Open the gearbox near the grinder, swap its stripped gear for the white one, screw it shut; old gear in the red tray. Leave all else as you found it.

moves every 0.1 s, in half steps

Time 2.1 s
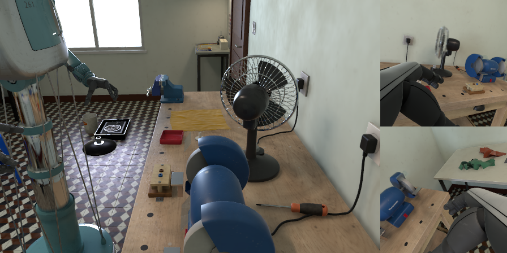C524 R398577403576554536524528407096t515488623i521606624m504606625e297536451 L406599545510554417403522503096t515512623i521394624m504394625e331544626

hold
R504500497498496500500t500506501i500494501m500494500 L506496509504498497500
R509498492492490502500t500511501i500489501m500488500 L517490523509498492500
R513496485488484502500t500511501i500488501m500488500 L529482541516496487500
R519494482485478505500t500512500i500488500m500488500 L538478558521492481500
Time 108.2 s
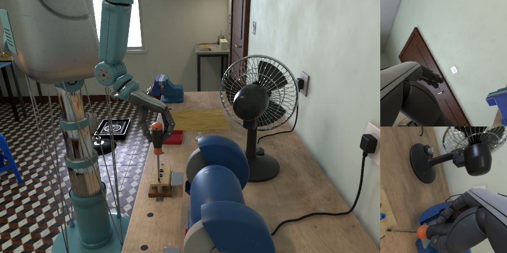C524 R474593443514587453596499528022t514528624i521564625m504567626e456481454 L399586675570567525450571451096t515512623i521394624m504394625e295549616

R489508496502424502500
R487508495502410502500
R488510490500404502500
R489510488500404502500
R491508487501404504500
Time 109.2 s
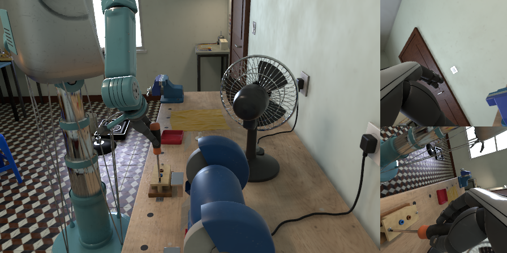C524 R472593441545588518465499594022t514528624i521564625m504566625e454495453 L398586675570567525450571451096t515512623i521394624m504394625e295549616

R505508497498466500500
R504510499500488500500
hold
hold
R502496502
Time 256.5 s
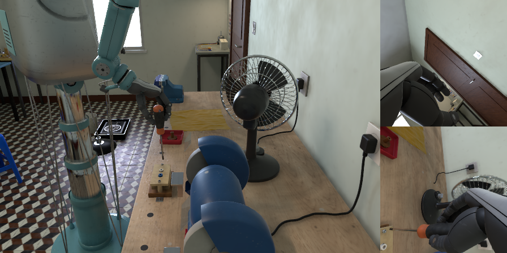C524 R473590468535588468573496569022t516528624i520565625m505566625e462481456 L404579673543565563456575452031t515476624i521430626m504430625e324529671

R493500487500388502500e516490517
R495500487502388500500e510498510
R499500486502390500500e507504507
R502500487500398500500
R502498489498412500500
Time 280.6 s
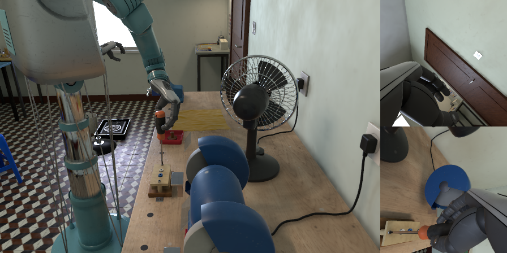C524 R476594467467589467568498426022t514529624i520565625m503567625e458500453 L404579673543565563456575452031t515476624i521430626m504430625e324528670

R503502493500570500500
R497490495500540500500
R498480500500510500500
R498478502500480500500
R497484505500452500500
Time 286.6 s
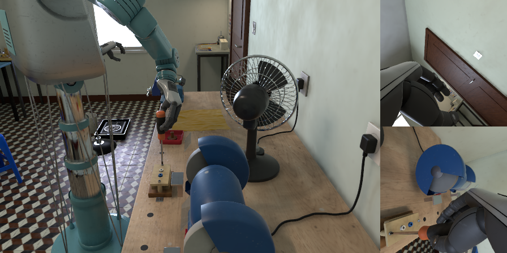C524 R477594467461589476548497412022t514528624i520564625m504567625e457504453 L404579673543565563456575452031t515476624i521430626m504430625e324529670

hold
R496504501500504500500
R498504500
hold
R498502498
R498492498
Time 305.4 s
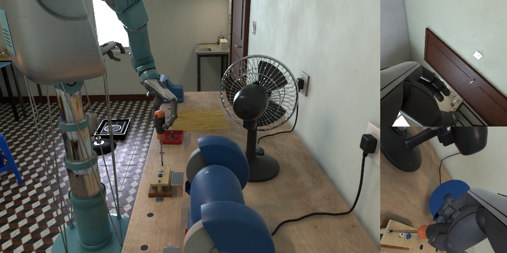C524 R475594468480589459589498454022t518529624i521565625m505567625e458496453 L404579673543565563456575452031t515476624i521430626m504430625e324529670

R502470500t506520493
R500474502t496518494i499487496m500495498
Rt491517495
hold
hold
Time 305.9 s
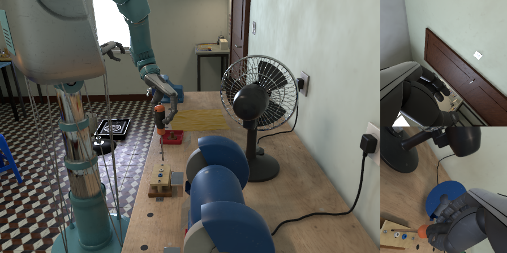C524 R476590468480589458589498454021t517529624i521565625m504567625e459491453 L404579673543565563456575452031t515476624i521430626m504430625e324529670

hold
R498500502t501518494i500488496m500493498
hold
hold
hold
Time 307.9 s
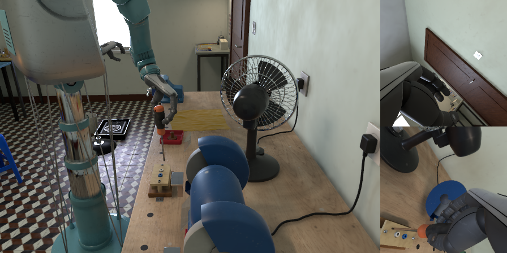C524 R475590468480589458589498454021t519529624i521565625m504566625e459491453 L404579673543565563456575452031t515476624i521430626m504430625e324529670

hold
hold
hold
hold
Rt499518494
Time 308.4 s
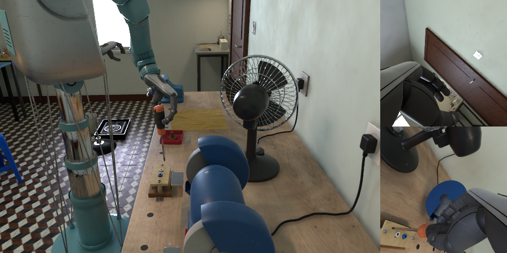C524 R475590468480589458589498454021t520529624i520565625m504565625e459491453 L404579673543565563456575452031t515476624i521430626m504430625e324529670

hold
hold
hold
hold
hold
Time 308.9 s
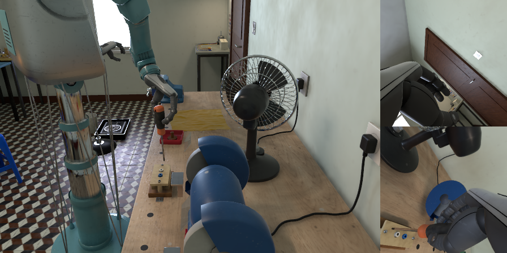C524 R475590468480589458589498454021t519529624i520565625m504566625e459491453 L404579673543565563456575452031t515476624i521430626m504430625e324529670

hold
hold
hold
hold
R500498500500496500500
R500496498498484500500
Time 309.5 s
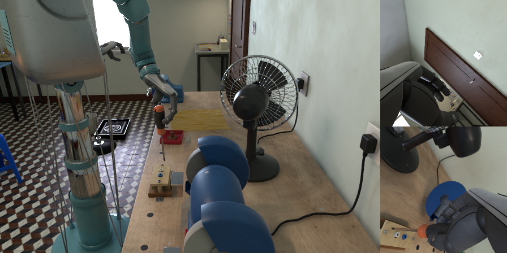C524 R476590468481589458590498456021t519529624i520565625m504566625e459491453 L404579673543565563456575452031t515476624i521430626m504430625e324529670

R499492494496468501500
R495490485498444500500
R491492475500424500500e521444522
R488494470500412500500
R487494466500402500500
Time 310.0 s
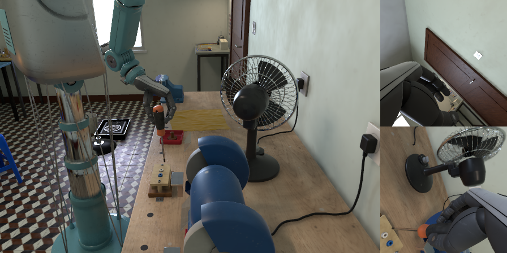C524 R475588463507588453600497509021t519529624i520565625m504566625e463480457 L404579673543565563456575452031t515476624i521430626m504430625e324528670

R488496462500396500500
R486498460500394500500t498518494i500488496
R487498458500394500500
R489500455500394500500e499522496
R491502455500392502500
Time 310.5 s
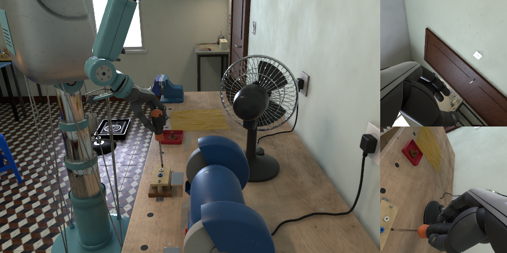C524 R473587452544587479548498588021t518529624i521565625m504566625e464480458 L404579673543565563456575452031t515476624i521430626m504430625e324528670

R493504455500394502500
R497504456500402500500
R498506458500412500500
R499508465500430500500
R501508475498450500500
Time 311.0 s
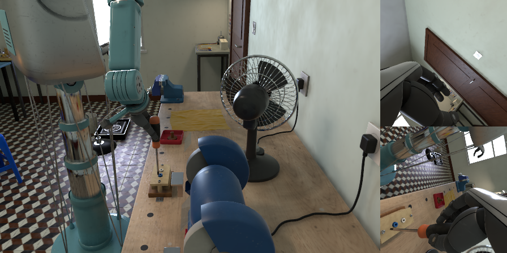C524 R472589442544588519465497594021t518529624i521565625m504566625e458490452 L404579673543565563456575452031t515476624i521430626m504430625e324528670

R503510487498474500500t501518494
R501510496
hold
hold
hold
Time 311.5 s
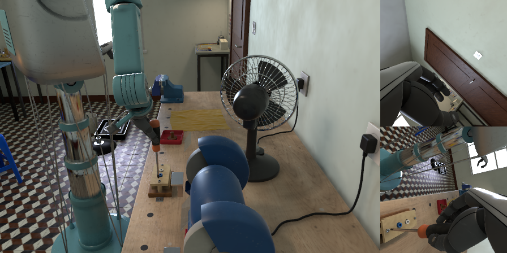C524 R472591441541588523455497589021t518529624i521565625m504566625e456493451 L404579673543565563456575452031t515476624i521430626m504430625e324529670

hold
hold
R500500500
hold
hold
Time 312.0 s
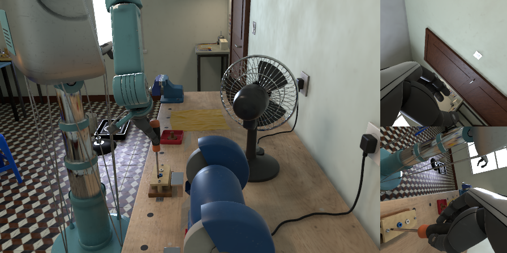C524 R472591441541588523455498589021t518529624i521565625m504566625e456493451 L404579673543565563456575452031t515476624i521430626m504430625e324529670

hold
hold
hold
hold
hold
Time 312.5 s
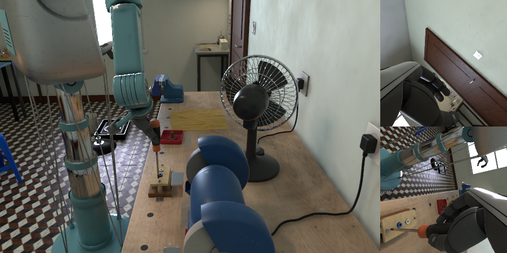C524 R472591441541588523455498589021t518529624i521565625m504566625e456493451 L404579673543565563456575452031t515476624i521430626m504430625e324529670

hold
hold
hold
hold
hold
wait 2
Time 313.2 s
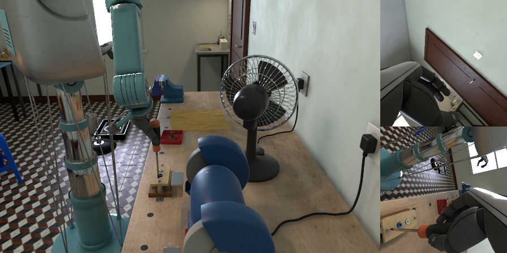C524 R472591441541588523455498589021t518529624i521565625m504566625e456493451 L404579673543565563456575452031t515476624i521430626m504430625e324529670

Rt502518494m500494497
hold
hold
hold
hold
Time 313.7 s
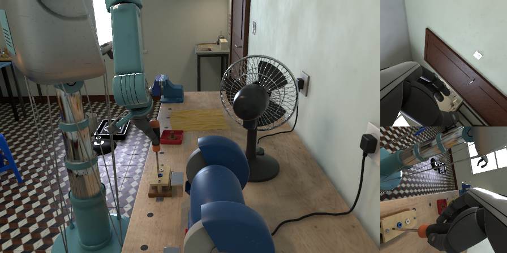C524 R472591441541588523455498589021t519529624i521565625m503565625e456493451 L404579673543565563456575452031t515476624i521430626m504430625e324529670

hold
hold
hold
hold
hold
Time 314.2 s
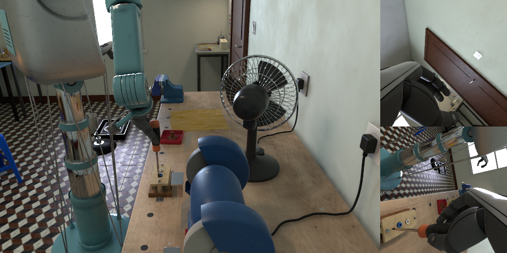C524 R472591441541588523455498589021t519529624i521565625m503565625e456493451 L404579673543565563456575452031t515476624i521430626m504430625e324529670

Rt499518495
hold
hold
hold
hold
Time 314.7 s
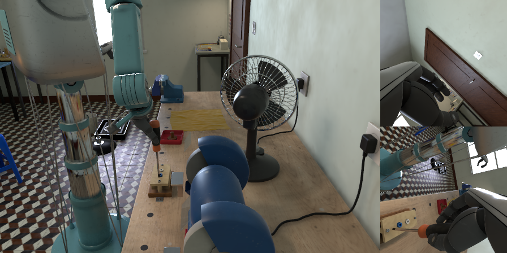C524 R472591441541588523455498589021t519529624i521565625m503566625e456493451 L404579673543565563456575452031t515476624i521430626m504430625e324529670

hold
hold
hold
hold
hold
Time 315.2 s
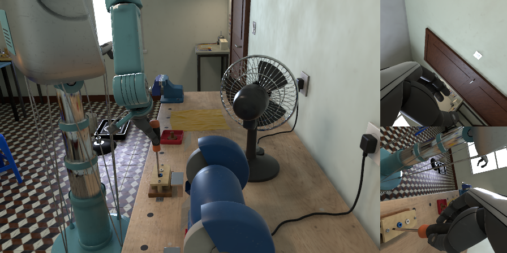C524 R472591441541588523455498589021t519529624i521565625m503566625e456493451 L404579673543565563456575452031t515476624i521430626m504430625e324529670

hold
hold
hold
hold
hold
hold
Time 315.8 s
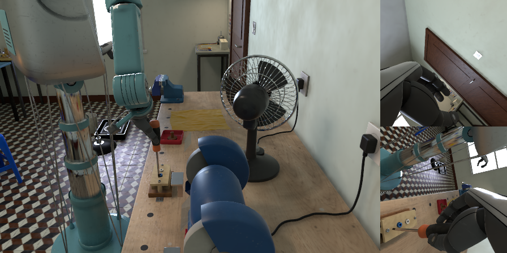C524 R472591441541588523455498589021t519529624i521565625m503566625e456493451 L404579673543565563456575452031t515476624i521430626m504430625e324529670

hold
hold
hold
hold
hold
hold
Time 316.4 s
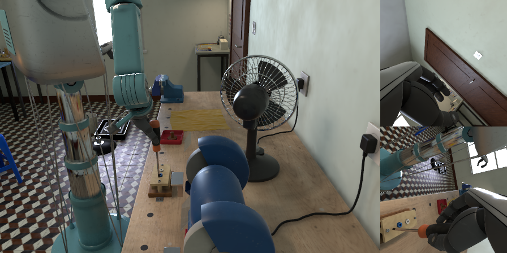C524 R472591441541588523455498589021t519529624i521565625m503566625e456493451 L404579673543565563456575452031t515476624i521430626m504430625e324529670

hold
hold
hold
hold
hold
hold
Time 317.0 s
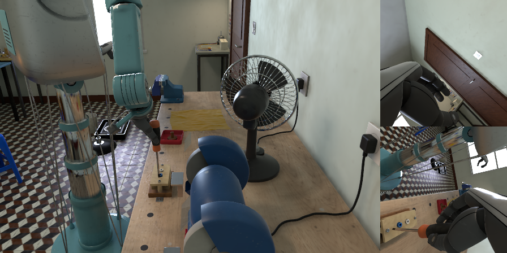C524 R472591441541588523455498589021t519529624i521565625m503566625e456493451 L404579673543565563456575452031t515476624i521430626m504430625e324529670

hold
hold
R500498500500496500500
R502496500498486498500
R504494499495478497500
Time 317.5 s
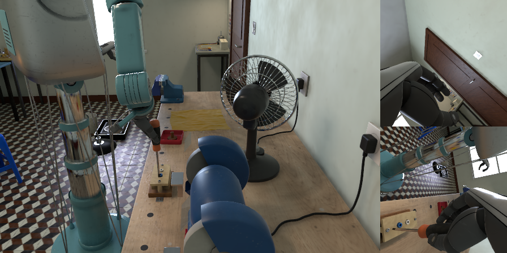C524 R472591441540588525449499586021t519529624i521565625m503566625e456493451 L404579673543565563456575452031t515476624i521430626m504430625e324529670

R504498499496482499500
R500502500
hold
hold
R500500500
hold
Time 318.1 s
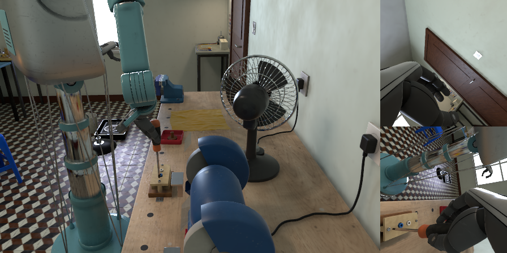C524 R473591441539588526444500583021t519529624i521565625m503566625e456492451 L404579673543565563456575452031t515476624i521430626m504430625e324529670

hold
R500500500498502500500
R500500500494502499500
R498500500
R500502500
R500502500
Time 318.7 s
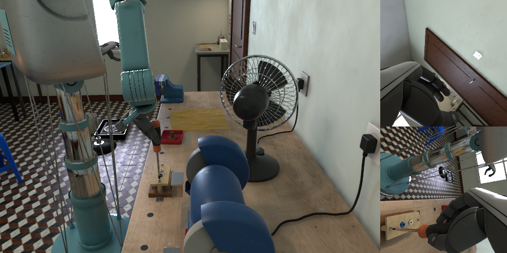C524 R472591441539589523445503583021t519529624i521565625m503566625e457491452 L404579673543565563456575452031t515476624i521430626m504430625e324529670

hold
hold
hold
R498500500
R498502500500500502500
R498508500
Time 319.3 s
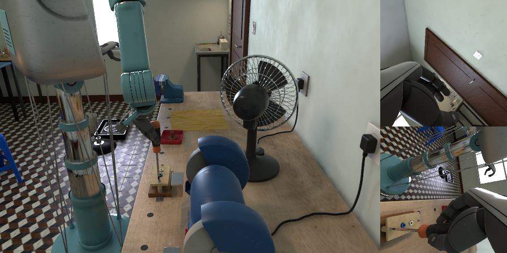C524 R472592441539589523445502583021t519529624i521565625m503566625e457492451 L404579673543565563456575452031t515476624i521430626m504430625e324529670

R500514500500502500500
R498510500500508500500
R498504502500520500500
R497504505500538500500
R499504506500558500500
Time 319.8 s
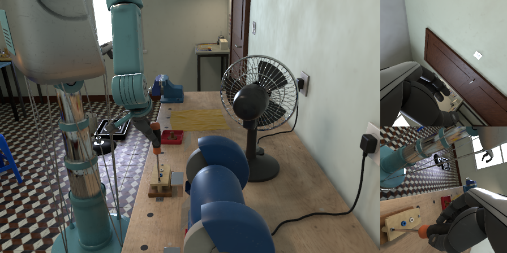C524 R472593441543589515464502593021t517529624i521564625m503566624e457492451 L404579673543565563456575452031t515476624i521430626m504430625e324529670

R500504510500580500500
R500502510498598500500t502519494m501495499
R500504510498606500500
R502504510500600500500
R499502504500564502500
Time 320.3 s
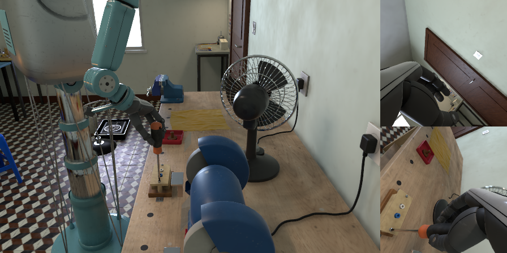C524 R473593443540589477546502589021t517529624i521564625m504566625e461486455 L404579673543565563456575452031t515476624i521430626m504430625e324529670

hold
hold
hold
R502504500500516500500t503519494
R502504502500536500500
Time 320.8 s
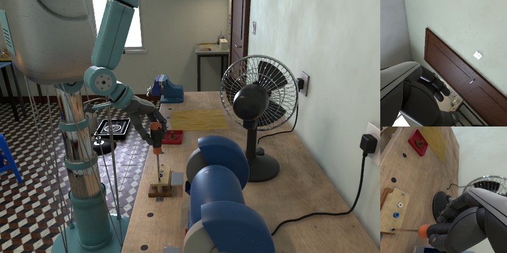C524 R473593443537589473557502582021t517529624i521564625m504566625e462485455 L404579673543565563456575452031t515476624i521430626m504430625e324529670

R505504505500560500500
R509504504500580500500
R511504504500590502500
R509504504500592502500
R509504502500594502500
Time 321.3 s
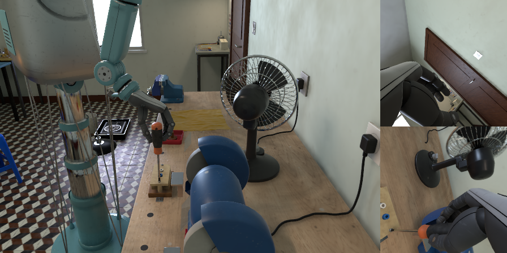C524 R474593444508589455598502521021t517529624i521564625m504566625e463481457 L404579673543565563456575452031t515476624i521430626m504430625e324529670

R510504500500594500500
R510504498500592500500
R507504496500592502500t504519494i499489497
R507504494502594502500
R507504493502592500500
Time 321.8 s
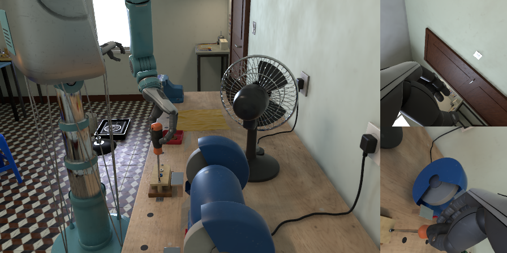C524 R476593443472589465580502440021t518529624i520565625m504566625e463480457 L404579673543565563456575452031t515476624i521430626m504430625e324529670

R505504495500582500500
R501504496500568502500
R500504498502540502500
hold
R498504500500502500500
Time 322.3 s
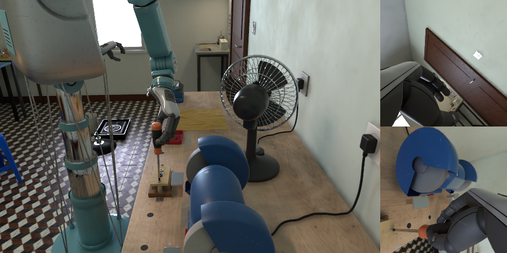C524 R476593443460589479550502413021t519529624i520565625m504566625e462482455 L404579673543565563456575452031t515476624i521430626m504430625e324529670

hold
hold
R498492500
R498480500500496500500
R498478500500478500500
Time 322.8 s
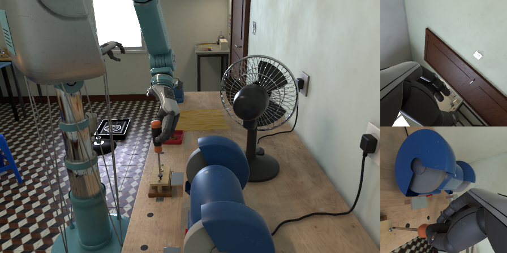C524 R476591442461589478553502415021t521529624i520566625m504566625e462480456 L404579673542565563456575452031t515476624i521430626m504430625e324529670

R497484505500452500500t500518494i500487496
R493490507498424500500
R491496508498404500500
R489500506500398500500
R487500507502398500500t499518494e505500505
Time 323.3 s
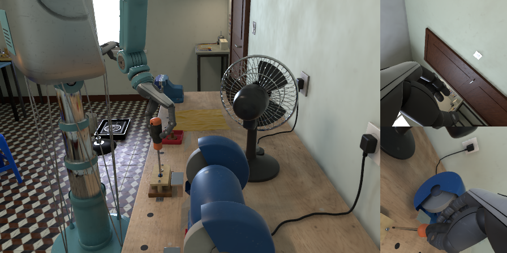C524 R475590443488589456597502477021t521530624i521565625m504566625e463475458 L404579673543565563456575452031t515476624i521430626m504430625e324529670

R487500505500396500500
R488500500500394500500
R487500497500392500500
R487500495500388500500
R488500492500386500500t498517494
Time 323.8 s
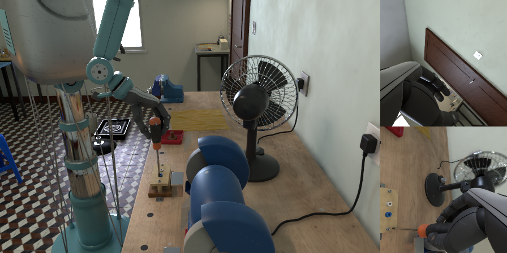C524 R473589443531589466571502570021t520530624i521565625m504566625e463479457 L404579673543565563456575452031t515476624i521430626m504430625e324528670

R492500489500386502500
R494500489500388502500
R496500489500388500500
R497500486500394500500
R500500488500406500500
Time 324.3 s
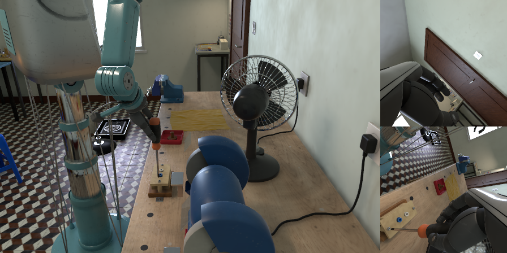C524 R472590441545589508478502598021t519529624i521565625m504566625e459486453 L404579673543565563456575452031t515476624i521430626m504430625e324528670

R500500490500426500500
R501498494498444500500
R501502496498466500500
R502506500500486500500
R500508502
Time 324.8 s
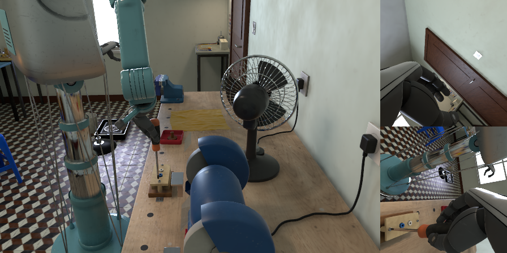C524 R472591441539589523445502583021t519529624i521565625m504566625e457490452 L404579673543565563456575452031t515476624i521430626m504430625e324528670

hold
hold
Rm501494497
R500500498502500502500
hold
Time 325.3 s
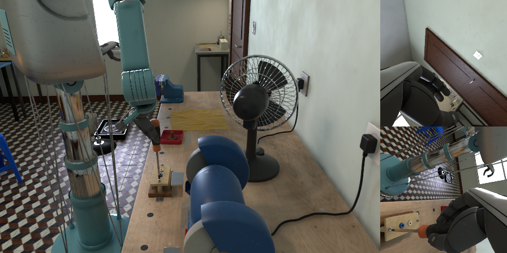C524 R472591441538589524445501583021t519529624i521565625m505566625e457491451 L404579673543565563456575452031t515476624i521430626m504430625e324528670

R500504498502500502500
R500508500
R500514500
R502514500
R500510500500506498500
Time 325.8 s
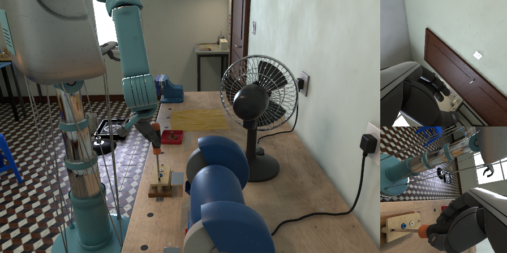C524 R473593441538589525445500584021t518529624i521565625m505566625e455494450 L404579673543565563456575452031t515476624i521430626m504430625e324528670

R498504502500516500500
R497504505500538500500
R498504509500562500500
R498504509500582500500
R500502508500596500500
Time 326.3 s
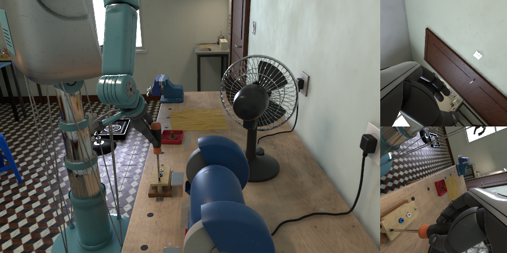C524 R472594442546589503494500600021t517529624i521565625m505566625e457490451 L404579673543565563456575452031t515476624i521430626m504430625e324528670

R500502508498602500500t503518494m500494498
R502504510498602500500
R504504509500602502500
R506504507500602502500
R507504507500602500500e513486512
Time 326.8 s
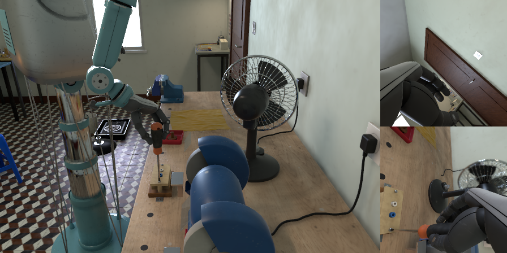C524 R474594443529589465577500564021t518529624i521565625m504566625e461483454 L403579673543565563456575452031t515476624i521430626m504430625e324528670

R509504504500602500500
R509502502500602502500
R511504502500602502500
R510504498500602500500
R507502496500602500500
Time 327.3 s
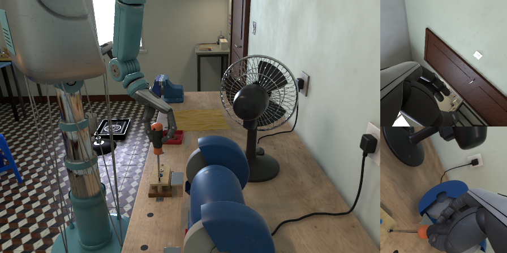C524 R475594443489589456597499476021t518529624i521565625m504566625e462480456 L404579673543565563456575452031t515476624i521430626m504430625e324528670

R507504494500602502500
R507504494500600502500
R505502497502588500500
R502502498502570500500t504518495
R500490498500540502500
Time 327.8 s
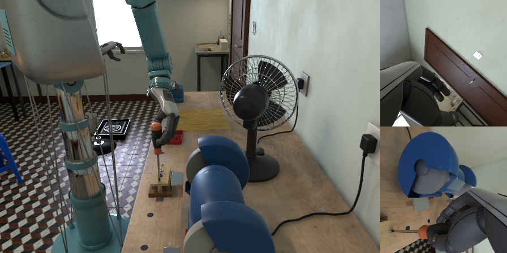C524 R476593443462589477553500415021t519529624i521565625m504566625e461483455 L404579673543565563456575452031t515476624i521430626m504430625e324528670

R498480498500510502500e508478511
R498478500498480500500e511468514
R495484505498454500500
R493490506500424500500t499518494
R491496506500404500500
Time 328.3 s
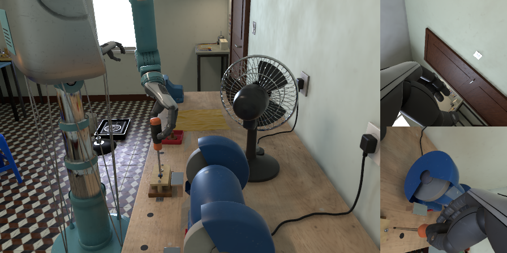C524 R475589443474589463582500443021t521529624i521565625m504565624e463477458 L404579673543565563456575452031t515476624i521430626m504430625e324528670

R487500509500396500500
R487500507502396500500
R488500502502396500500
R489500498500394500500
R487500497500392500500e502520498
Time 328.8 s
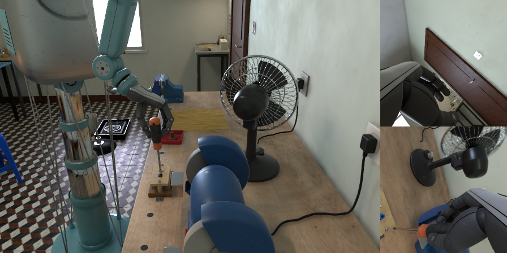C524 R474590443516589457593500536021t520529624i521565625m504566624e463477457 L404579673543565563456575452031t515476624i521430626m504430625e324528670

R487500495500390500500
R490500492500388500500
R492500489500386500500
R494500489500386500500
R496500489500388500500
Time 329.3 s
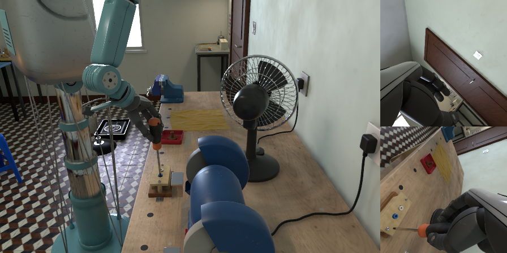C524 R473590442546589493515500599021t520529624i521565625m504566624e461484454 L404579673543565563456575452031t515476624i521430626m504430625e324528670

R498500488500396500500
R500500488498406500500t498518494
R500500492498424500500
R503500493498444502500
R501502496500466502500
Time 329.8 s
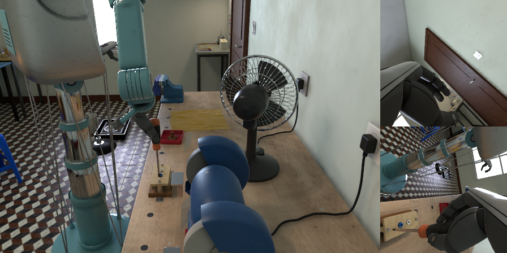C524 R472590440539589524447501585021t519529624i521565625m504566625e457490452 L404579673543565563456575452031t515476624i521430626m504430625e324528670

R500506498500486500500
R500506502
hold
R500500500
hold
